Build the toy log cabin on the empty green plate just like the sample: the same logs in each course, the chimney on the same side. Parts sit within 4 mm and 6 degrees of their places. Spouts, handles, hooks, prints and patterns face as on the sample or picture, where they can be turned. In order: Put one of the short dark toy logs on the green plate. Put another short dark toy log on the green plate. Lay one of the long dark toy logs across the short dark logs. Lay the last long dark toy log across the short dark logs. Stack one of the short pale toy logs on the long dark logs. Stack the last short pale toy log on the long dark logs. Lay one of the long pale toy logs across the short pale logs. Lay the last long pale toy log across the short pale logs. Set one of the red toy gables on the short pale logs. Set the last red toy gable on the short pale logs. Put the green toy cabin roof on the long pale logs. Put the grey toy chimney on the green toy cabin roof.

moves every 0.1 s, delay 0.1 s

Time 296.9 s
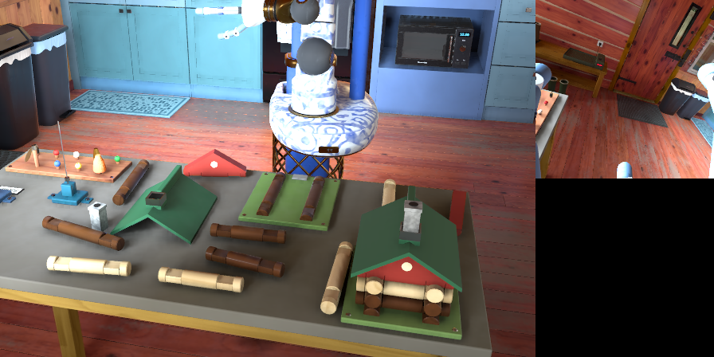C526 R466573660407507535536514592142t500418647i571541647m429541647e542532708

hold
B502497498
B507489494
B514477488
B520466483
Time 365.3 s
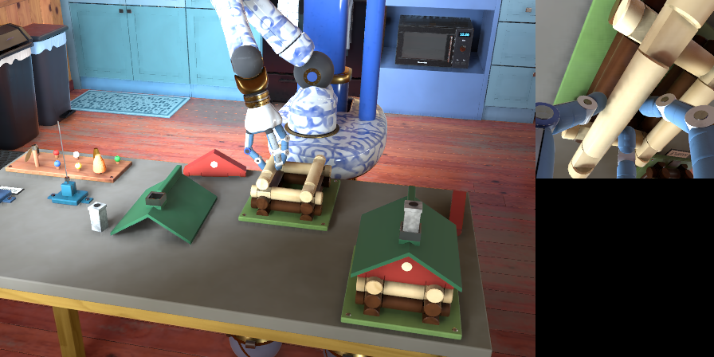C526 R504650582525596489594474478033t500472647i519514645m481514645e476555661

R500510500i497496499
R500507500t500504498i501498499m500497499
R500505500t500497499i507501501m494501501
Rt500493500i511503502m489504502
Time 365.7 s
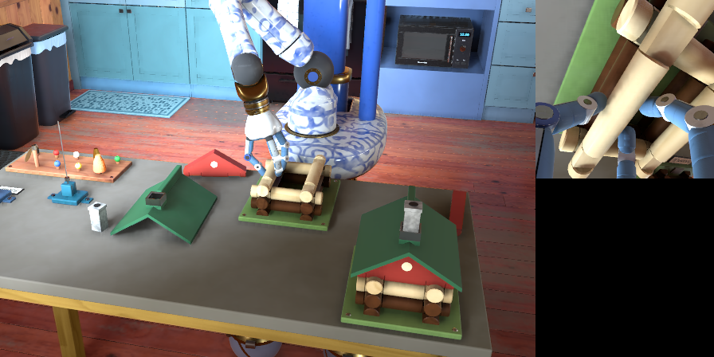C526 R504654582524596490594474478034t500472647i519514645m481514645e475556659

Ri511504502m489504502
Rt500495501
Rt500498500i503502500m497501500
R500498500500501500500
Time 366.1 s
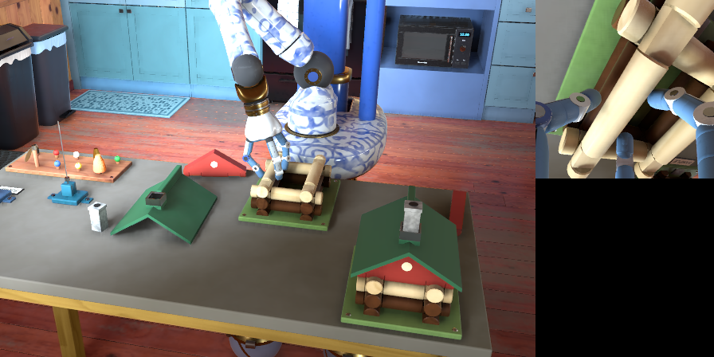C526 R504655582524596490594474478053t500465647i530517647m470517647e474556658

R498487502500502501500
R496476504501504502500
R491475508503510503500
R486481512505515504500t500497500i502501500m497502500
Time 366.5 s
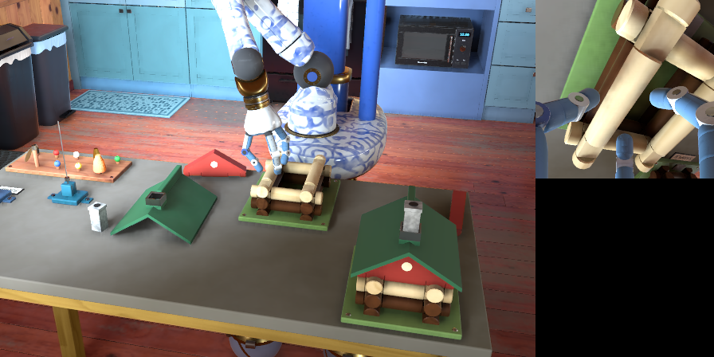C526 R504651582523597489594475476055t500465647i531518647m470517647e477553661

R483488514505518505500t500493500i506503500m494504500
R483492515505518506500t500494500i505503500
R483494515505518506500
R483496515504519506500
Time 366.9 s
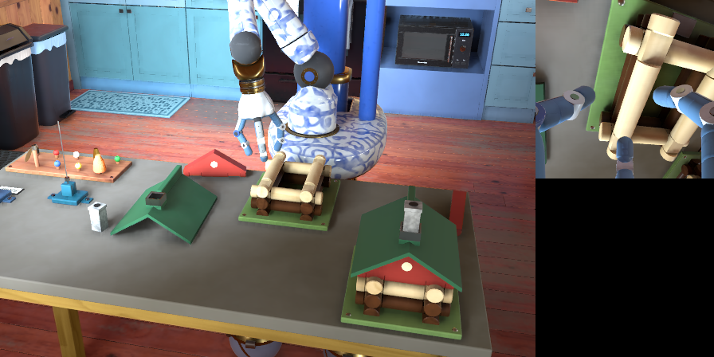C526 R497644588513599491586484452065t500459647i535520647m465520647e487545667

R482497515503519506500
R483498514503518506500
R483499514502518506500
R483500515502518506500
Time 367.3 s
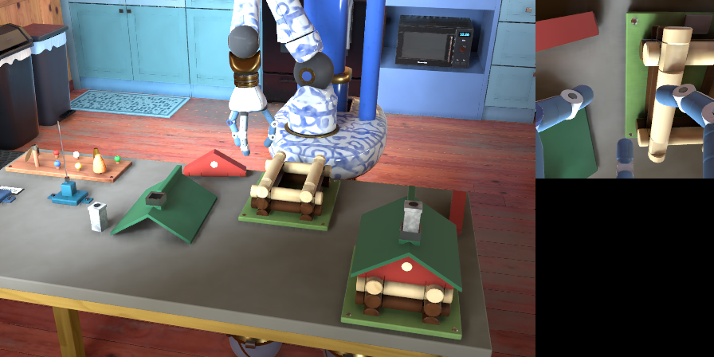C526 R489642594503600493571493430068t500458647i536521647m464521647e498540668

R483500515501518506500
R483501515501519507500
R483502514500519507500
R483502515500518507500
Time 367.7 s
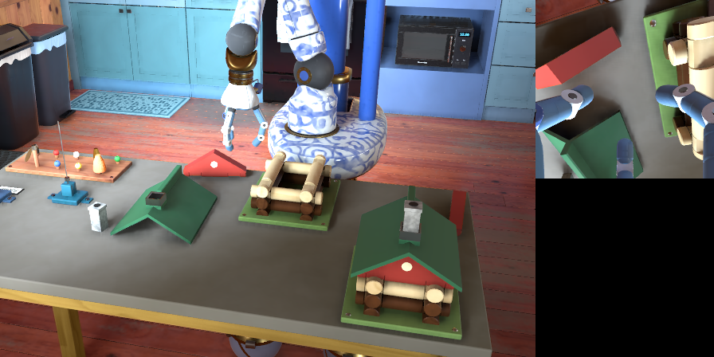C526 R481642601493600495550500413068t500458647i536521647m464521647e508536668

R483503515500518507500
R483503514499518507500
R483504514498518507500
R483506514498518507500
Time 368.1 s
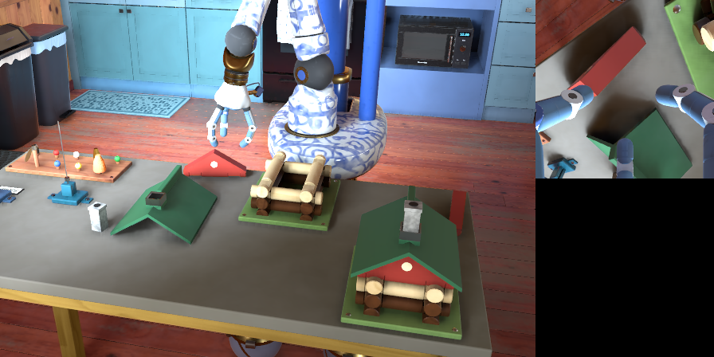C526 R474644607482598498525502403068t500458647i536521647m464521647e517533665

R484510514498517507500
R486511512498515507500e513498479
R490507508498510504500e506499488
Re502499495
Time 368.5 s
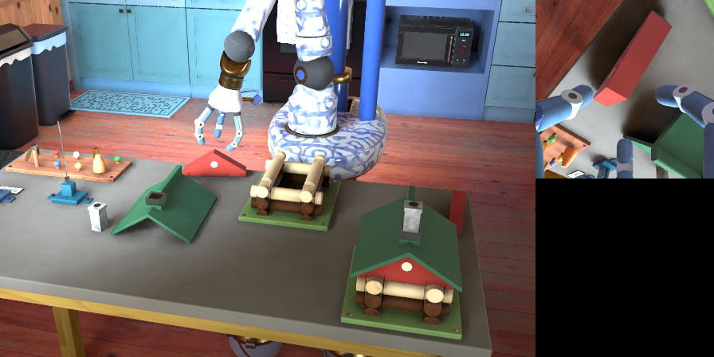C526 R466647613472596500501500400068t500458647i536521647m464521647e523532658

hold
hold
R500511499500500501500t500503500i498499500m502498500
R499522499501499501500t500502500
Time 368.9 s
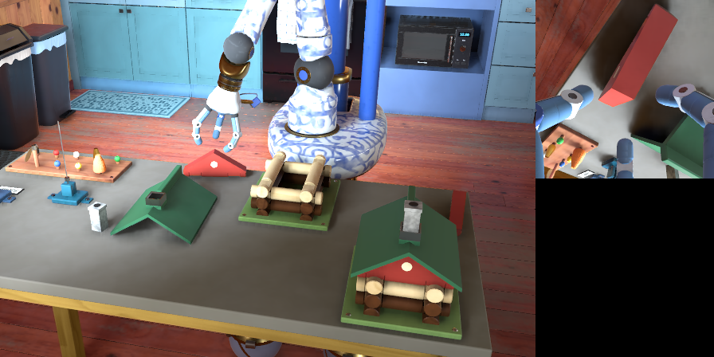C526 R465648613472596500497499400068t500458647i536521647m464521647e523532657

R499528498t500505499i493496499m507496499
R500526499t500504500i496498500m504498500
R501521499t500509500i493496500m507496500
R500516500t500511500i490494500m510494500
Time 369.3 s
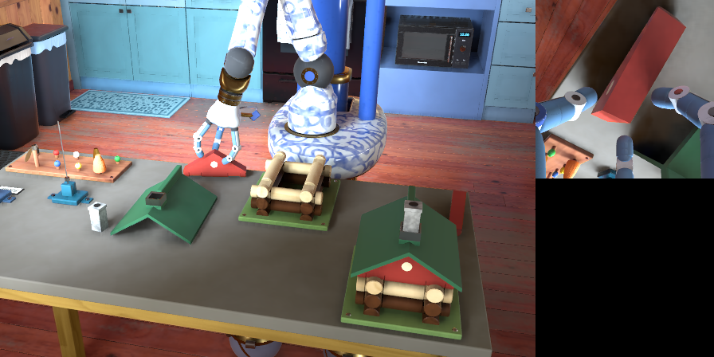C526 R465657613471596500498500400059t500462646i532519646m468518646e507536659

R500510500t500511500i490494500m510494500
R501505500t500511500i490494500m510494500
Rt500501499i499499499m501499499
R500501500t500504497i497496497m503496497
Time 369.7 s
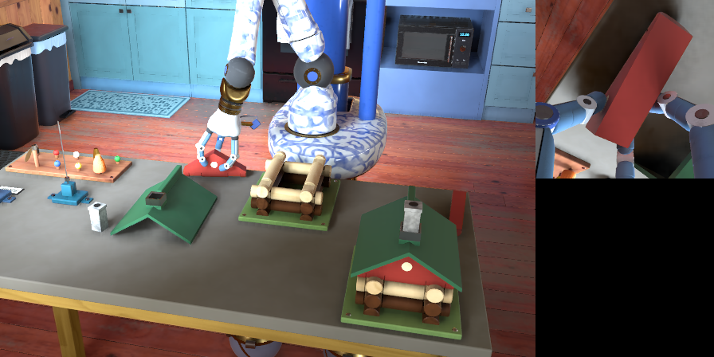C526 R465663613471596500498500400037t500472647i522514647m478514647e502538658

Rt500508496i494494496m506494496
hold
Rt500510497i494493497m506494497
Ri496493498
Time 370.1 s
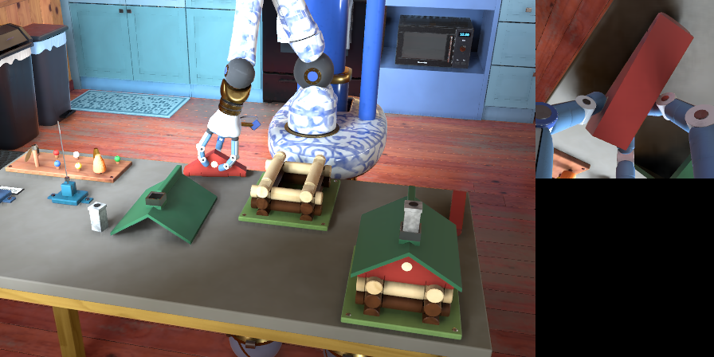C526 R465663613471596500498500400034t500472646i520513645m480513645e501538657

R500499500m504493498
hold
R500499500t500509497i493495497m507495497
hold
hold
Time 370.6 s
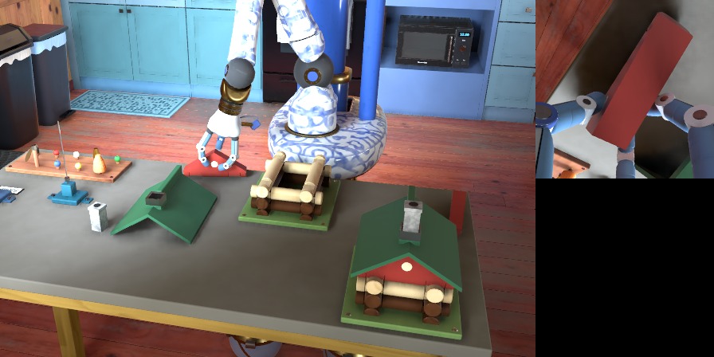C526 R465663613471596500498500400033t500472646i519513645m481513645e501538658

R500490500i497494498m503494498
R501479500
R505469499500501500500
R509464497
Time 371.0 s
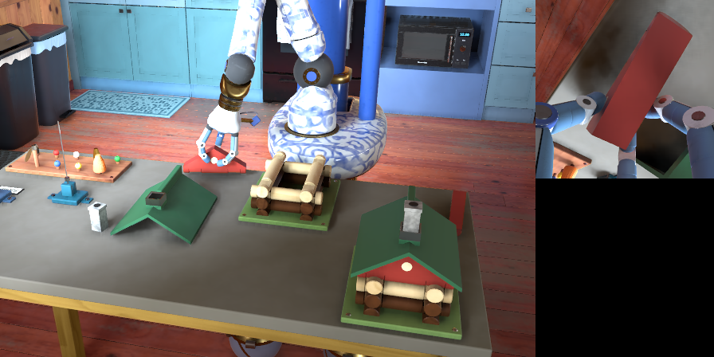C526 R465659613471596500498500400031t500472646i517513645m483513644e507536659

R513468497500502499500
R515475496
R515479493500501500500t500510497i498493498m502493498
R514479493500501500500
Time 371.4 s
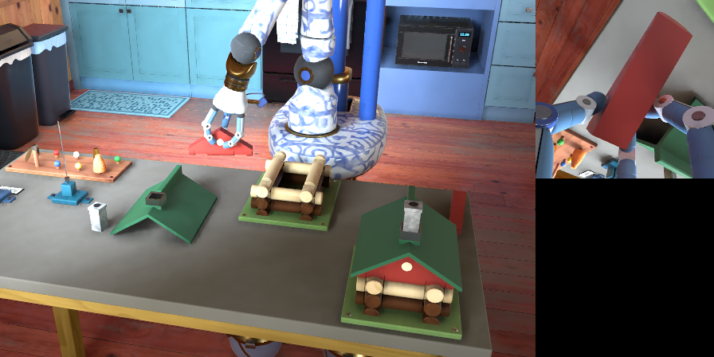C526 R470646612471596501496500400031t500472646i517513645m483513644e535532650

R521478493500502500500
R532475489500504500500e551511500
R542476485500505500500e555515503
R546480484500505499500i499494498m501493498e550517506
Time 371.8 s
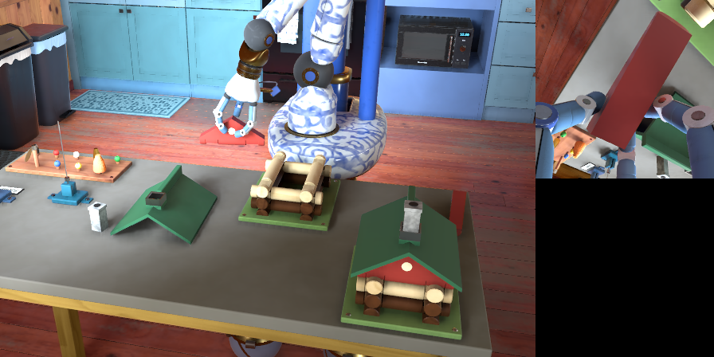C526 R480636608470596502493500400031t500471647i517512644m483512644e555535648

R548487484500505499500e542517509
R549493484500505499500e536516510
R549499484500506499500t500510497i496496498m504496498e531515508
R549505484500506499500e526515506
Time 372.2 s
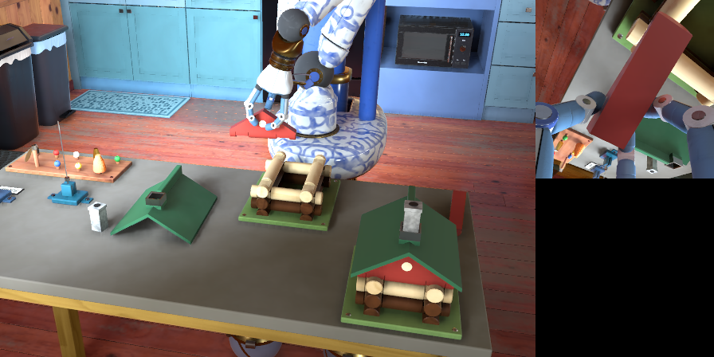C526 R500630601471596503486499401031t500471647i517512644m483512644e575543651

R543513486500505499500e520512503
R532520490500504499500e512509498
R518519494
R507510497
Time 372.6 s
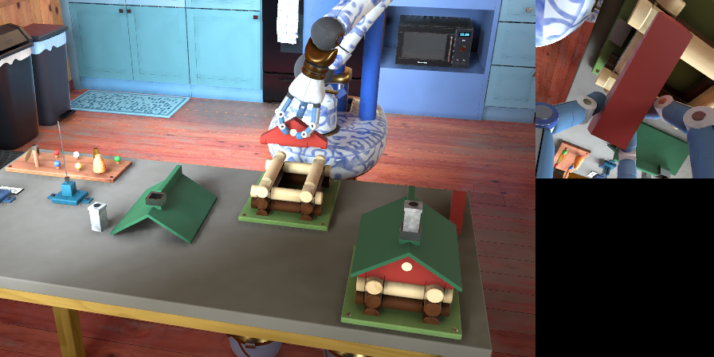C526 R518635596471596505479499402030t500472647i516513644m484513644e584548652

hold
R500500500
hold
R500501500501501500500
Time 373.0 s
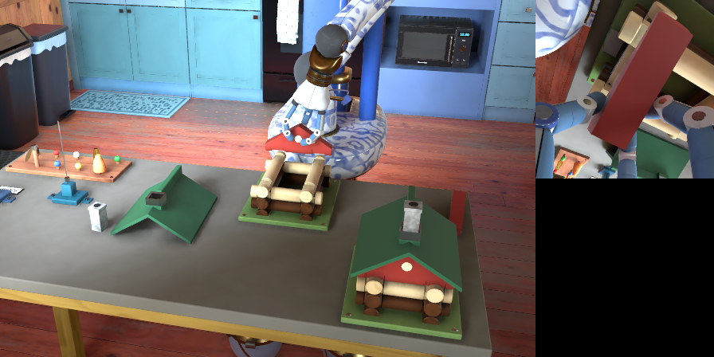C526 R520638595472596505478499402030t500472647i516513644m484513644e584549652

R499504500504502499500t500509497i497494498m503494498
R499508500505502498500
R499510500
R500510501501500500500
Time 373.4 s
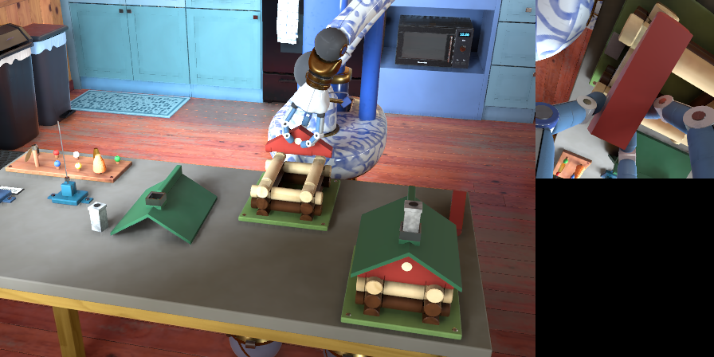C526 R520640595474596510476504403030t500472647i516513644m484513644e583548648

R500510501
R500509500t500505498i498497499m502497499
R500506500t500501500i499500500m501500500
R500503500t500499500i501500500m499500500
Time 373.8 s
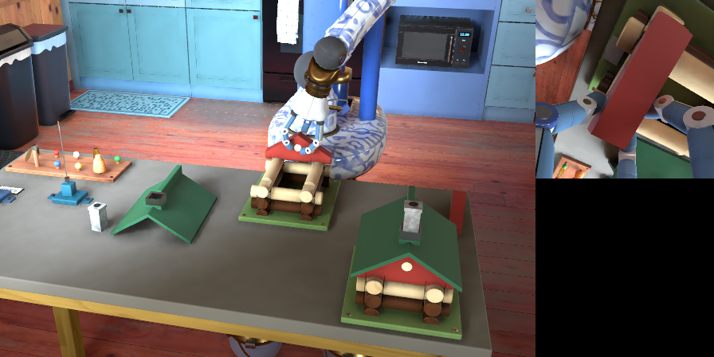C526 R520644595474596511476505403031t500472647i516513644m484513644e582549645

Rt500499500i502501500m498501500
Rt500498500i503501500m497501500
Rt500498500i503501500m497501500
Rt500492499i510504501m490504501
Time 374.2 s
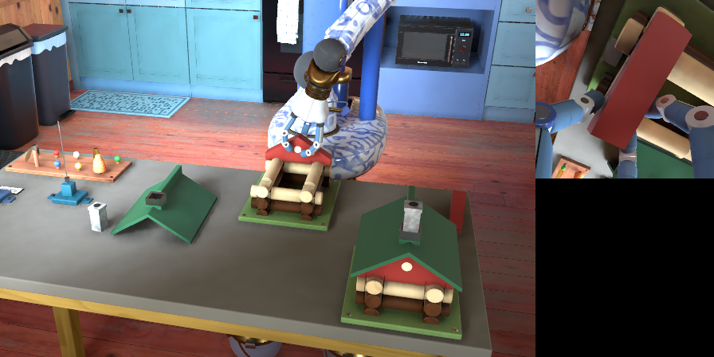C526 R520645595474596511476504403036t500469647i518514644m482514644e582549645

Rt500493500i512505502m488504502
Rt500495500i511504502m489504502
Ri507502501
R500490499
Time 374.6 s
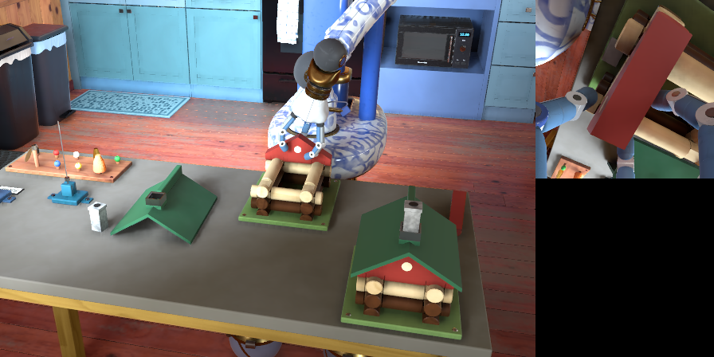C526 R520645595474596511476504403056t500462647i530518646m470518646e582549645

R502477499m498500500
R511466495499498499500e505500520
R522461491498497499500e507501524
R521470491498497499500i501500500e495493523
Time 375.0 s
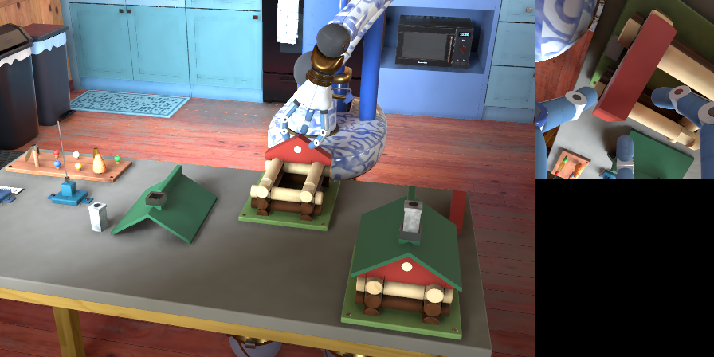C526 R523635594474596509478503402059t500462647i532519646m468519647e583548650

R510486496e475481517
Re462476512
Re458476510
Re457480508
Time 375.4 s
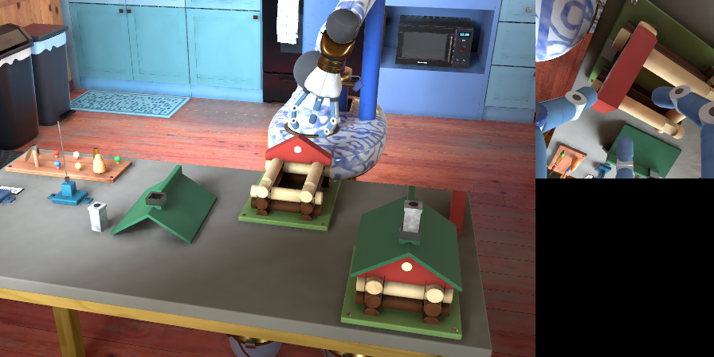C526 R527629592475597507480502402060t500462647i533519646m467519647e575542657

Re458483506
Re460486504
Re463489503
Re467492501
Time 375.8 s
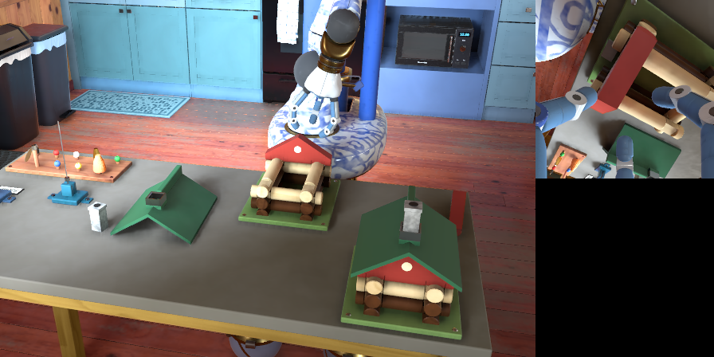C526 R527629592475597507480502402060t500462647i533519646m467519647e558535660

Re472494500
R500500500500499501500e477496499
Re481498499
Re484499499
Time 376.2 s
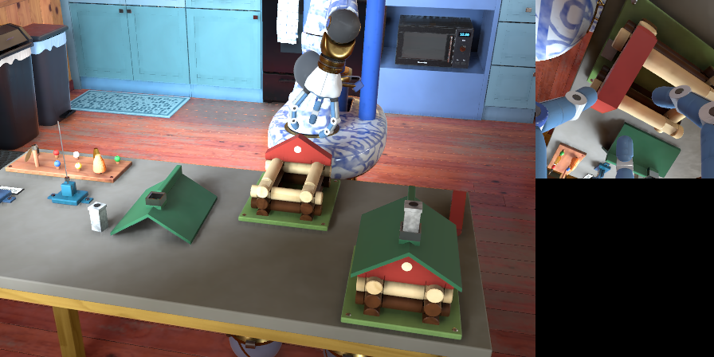C526 R527629592475597507480502402060t500462647i533519646m467519647e545532660

hold
Re489499498
hold
R510498496499498500500t500496500i503502500m496502500e492500498
